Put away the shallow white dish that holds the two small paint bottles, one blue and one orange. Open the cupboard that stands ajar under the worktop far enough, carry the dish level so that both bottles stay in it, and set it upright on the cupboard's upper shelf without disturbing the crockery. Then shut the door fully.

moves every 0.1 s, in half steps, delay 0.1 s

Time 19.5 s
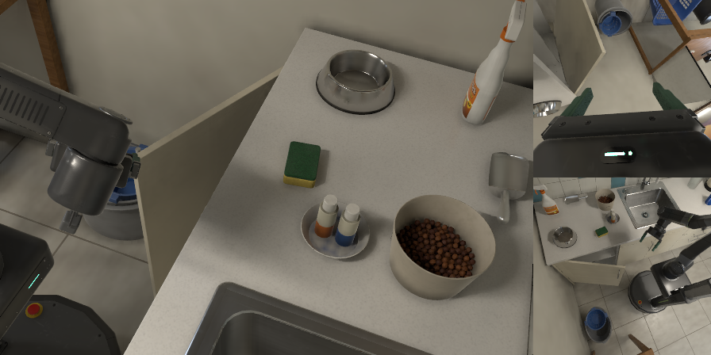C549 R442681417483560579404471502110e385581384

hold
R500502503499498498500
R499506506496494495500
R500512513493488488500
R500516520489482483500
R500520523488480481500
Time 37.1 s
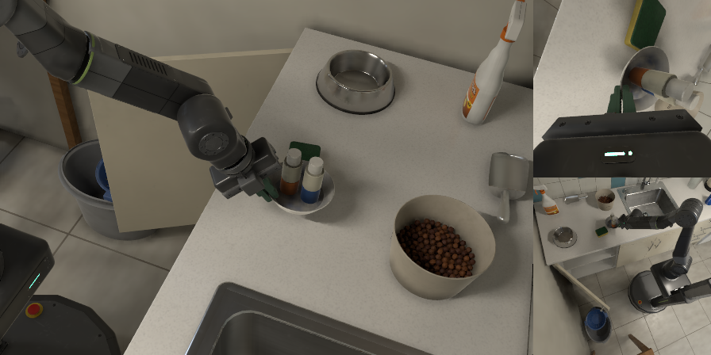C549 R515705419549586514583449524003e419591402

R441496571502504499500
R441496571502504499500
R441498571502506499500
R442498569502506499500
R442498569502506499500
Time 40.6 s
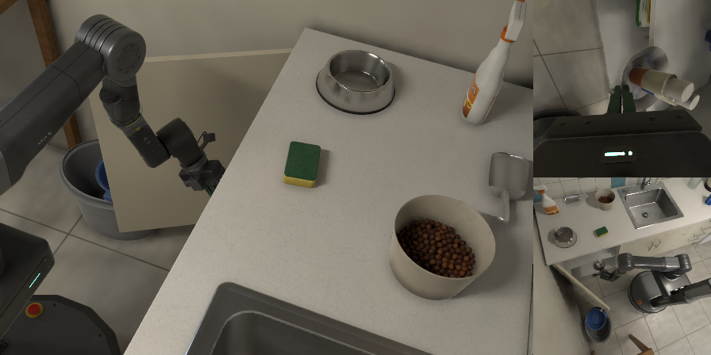C549 R494804485548586483581449470003e440671470

hold
R499498498499500498500
hold
R500496500
hold
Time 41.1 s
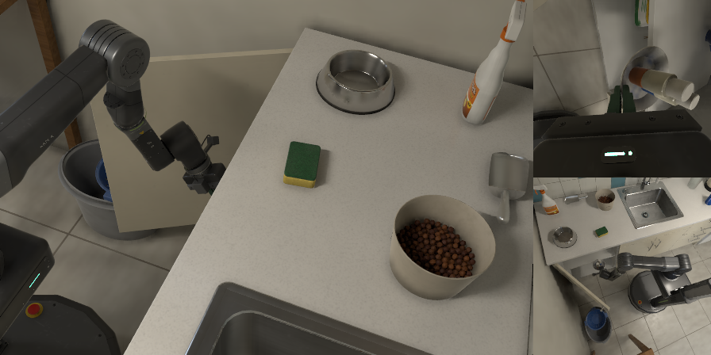C549 R495805485548586482581449471003e441671470

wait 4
R502496499
hold
hold
hold
R509500496
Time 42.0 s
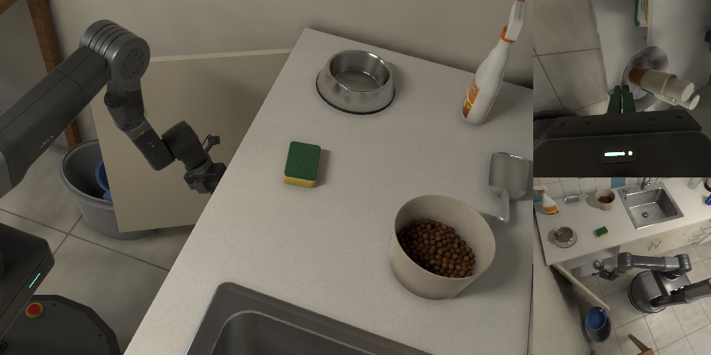C549 R495805485548586482581449471003e441671469

R523500490
R538502484
R551504481
R563504477
R568504473
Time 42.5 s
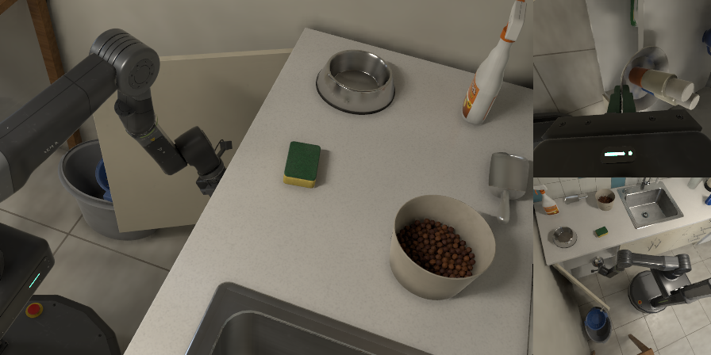C549 R507807480548586483581449471003e448675465

R569506472
R569506472
R569506475
R567504476
R559504478
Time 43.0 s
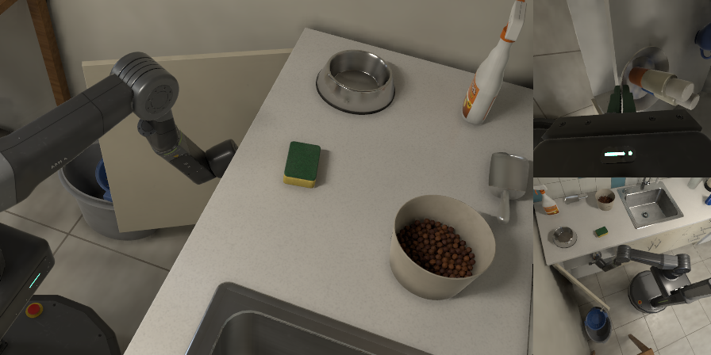C549 R526809473548586483581449470003e457682457

R547506482
R531506489
R517510492
R509510496
R506512498
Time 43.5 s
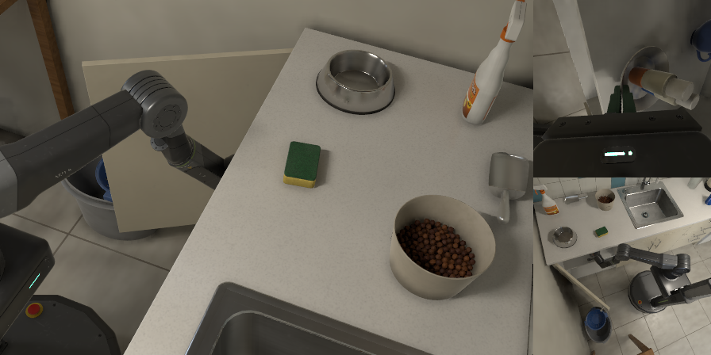C549 R534813470548586482581449471003e460689453

R502512499
R500510500
R499506498
hold
hold
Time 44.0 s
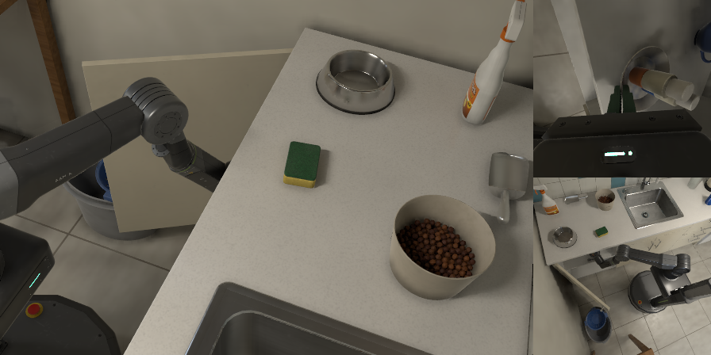C549 R535815470549585483580448470003e460692453

hold
R497500500498500501515
hold
hold
R499498498
R496490501
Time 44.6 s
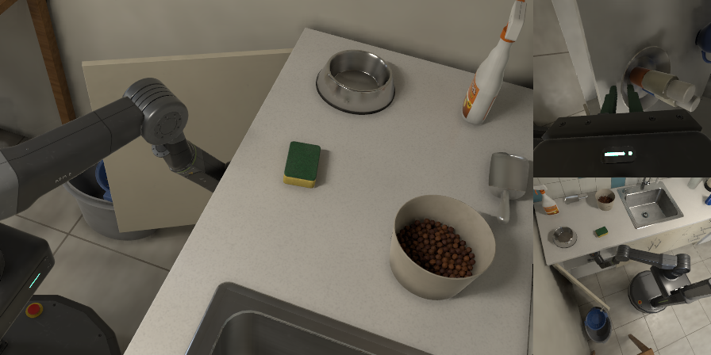C549 R535816470548586482581448471018e460692453

R490478503
R481470505
R476466505
R469466509
R457470516
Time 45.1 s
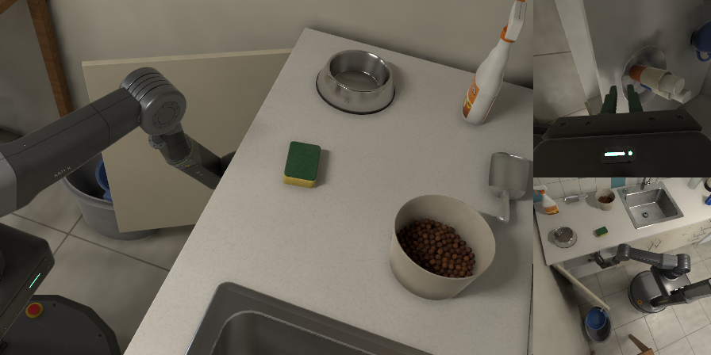C549 R531809471549586482580448471018e458683455

R443478518
R436482521
R440488521
R454492515
R470494507
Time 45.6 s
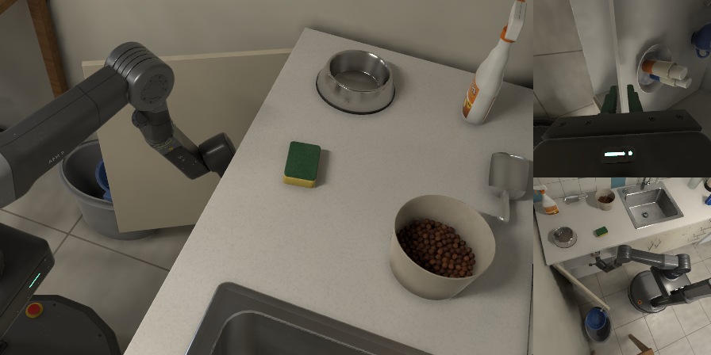C549 R516805477549586482580448471018e451675461

hold
hold
hold
R485488504
R470474507
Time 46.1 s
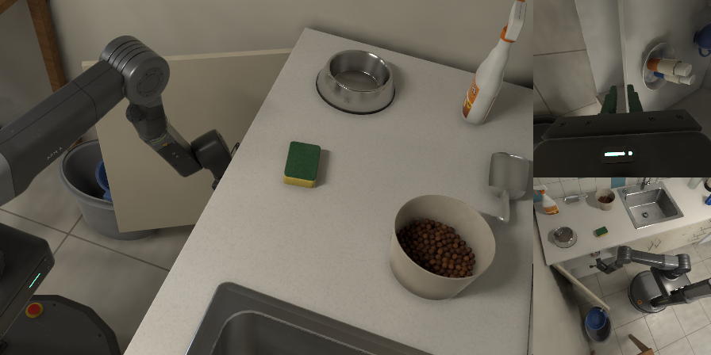C549 R513804478548586482581448471018e450673462

R451456515
R436442519498498501500
R429434522496494501500
R428432525494488502500
R431432528490480503500
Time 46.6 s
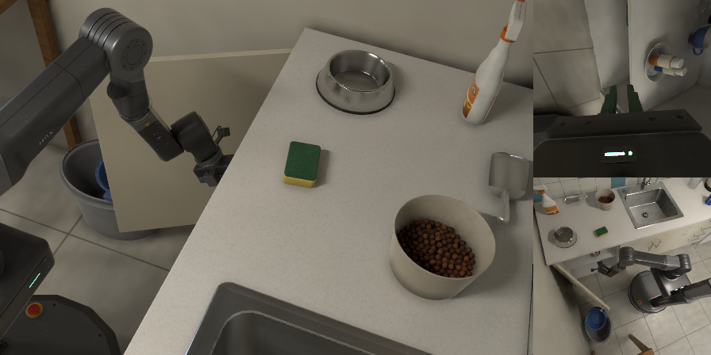C549 R498790483549585482582448475018e439656467

R435434527485474504500
R447442526484470502500
R455450524484470502500
R459454522482470503500
R460454523482468503500
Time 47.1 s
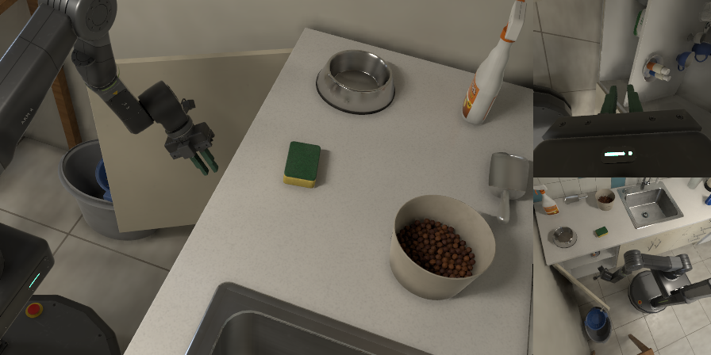C549 R483774491551584484586449504018e425642469

R460454523482468503500
R460456523482470503500
R461456522482470503500
R463454524484470502500
R461454525484470502500
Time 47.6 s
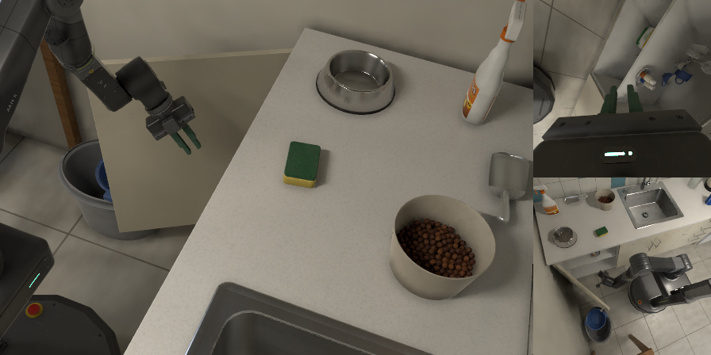C549 R472762497553583485581455538018e414633469

R460454523482468503500
R460454523484468505500
R460454523485470504500
R461454522484470502500
R461456522482468503500
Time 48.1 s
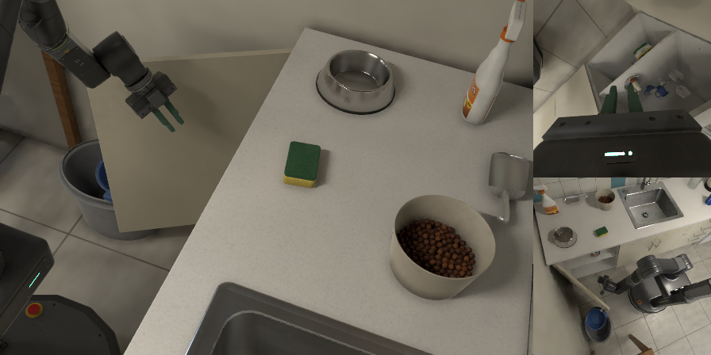C549 R461749504555583489566465566018e403624467

R461456525482468503500
R461454525484470502500
R461454522484470502500
R461454522482470503500
R460456523482470503500
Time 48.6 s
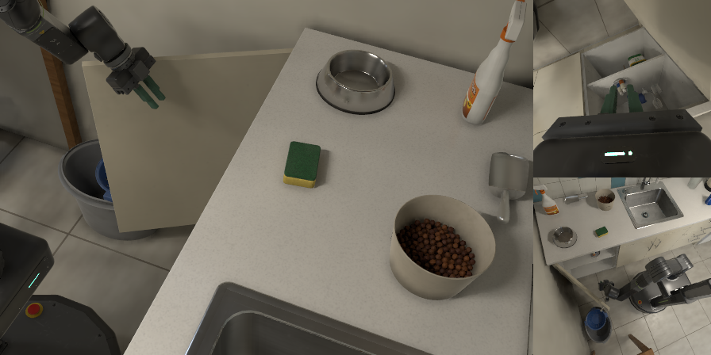C549 R450737511555583492544480588018e394617464

R459456526485468504500
R457456533485468504500
R456456544484470502500
R453462561484474502500
R453470576487478503500
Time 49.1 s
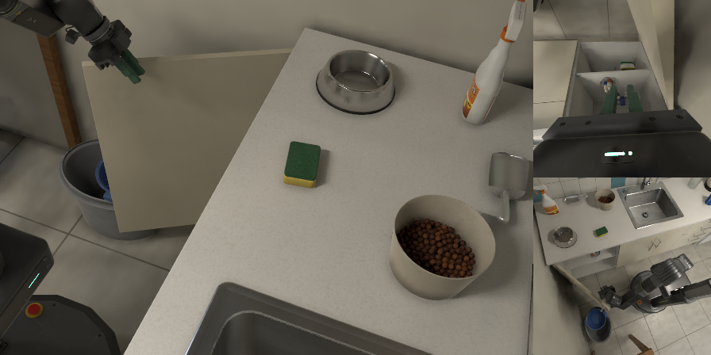C549 R438725522555583495516495599018e385614462

R460484589494486502500
R465496592498494501500
R471510587
R476524577
R486542551
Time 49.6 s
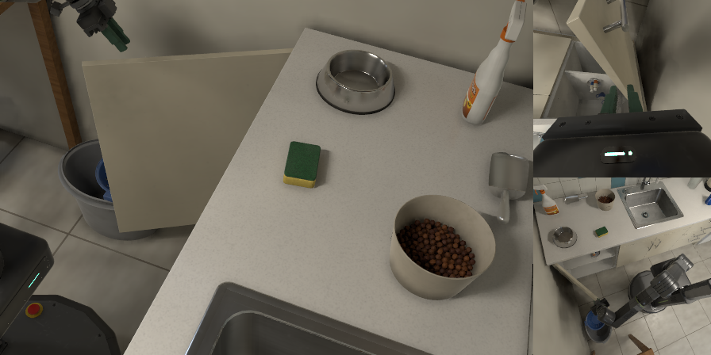C549 R428724546554584495508500600018e379628474

R492554526
R499552508
R500542500
R500522497
hold
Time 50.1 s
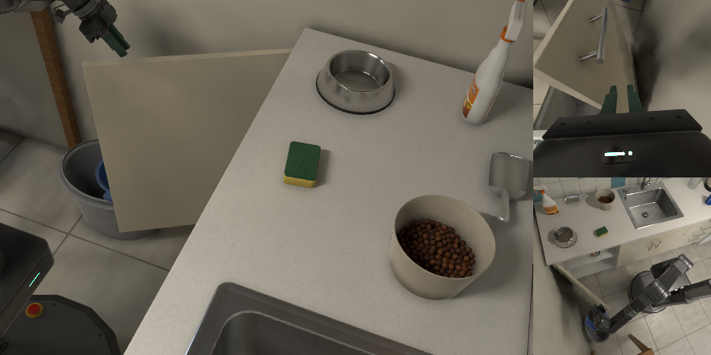C549 R426737552554584496508500600018e379637480

R502498496
hold
hold
R502498499
R503498490
R505500476
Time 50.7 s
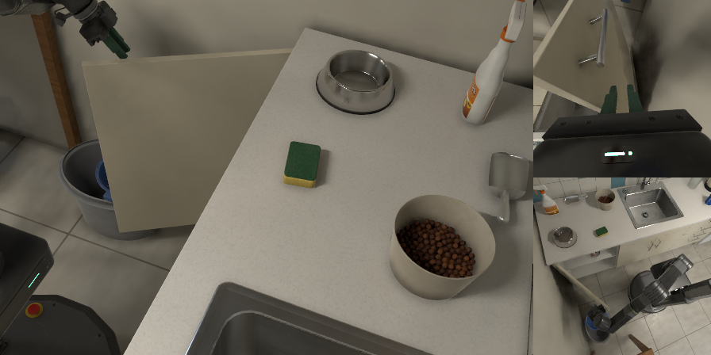C549 R426737552554584496508500600018e379636479

R508498458500502500500
R511498439
R516498422500502497500
R523498405499504498500
R525498401499506498500
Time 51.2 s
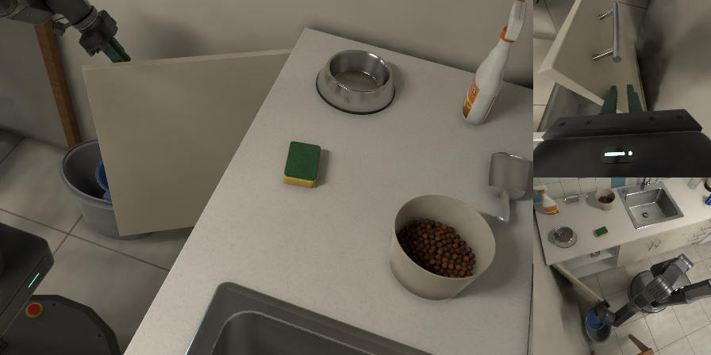C549 R429737537555583495509500600018e381625472

R530498401499506498500
R533500404499506498500
R538498405500506497500
R542500407500506497500
R546498409499506498500
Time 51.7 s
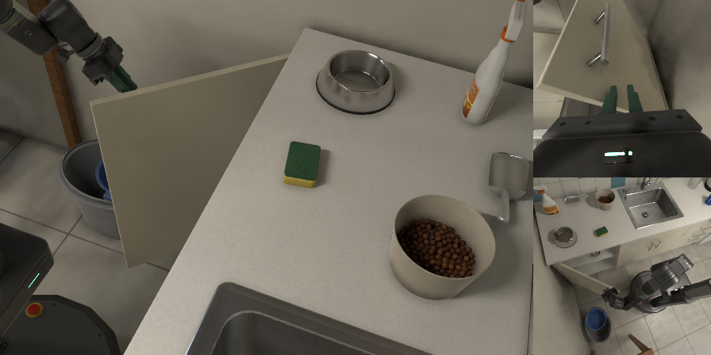C549 R438737510557582493514499599018e388615463

R550498411498506497500
R554500413498506497500
R558500415498506494500
R562500417498506491500
R565502420497506487500
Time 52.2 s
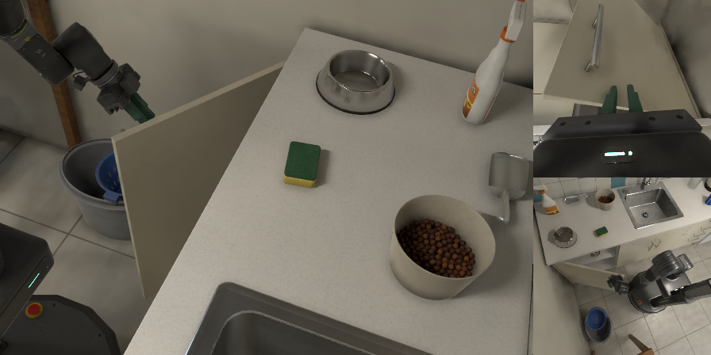C549 R453737487559580488520500598018e400610455

R569504422497506482500
R573510427496506478500
R575514430496504478500
R577516436495504481500
R578516440495506481500
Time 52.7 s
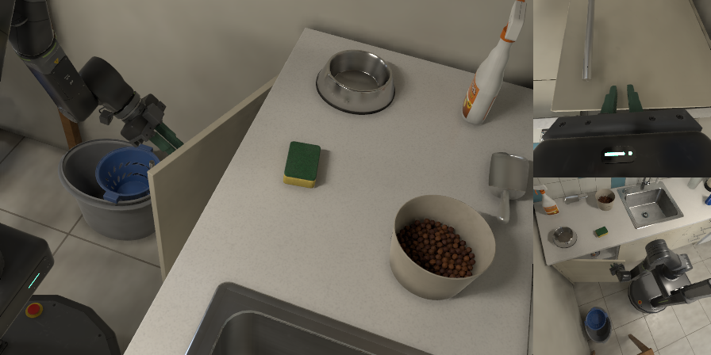C549 R472740467571568482524500597018e418615452

R571514448495504481500
R561512458496504485500
R554510466496504488500
R548508471496502488500
R545508473497502490500
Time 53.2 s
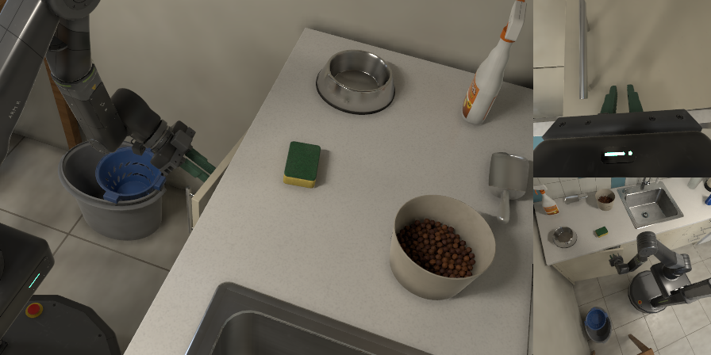C549 R490744455579556476528500596018e434624449

R545508476497502490500
R540508480497502490500
R531504484498502491500
R520502487
R520502490499500496500
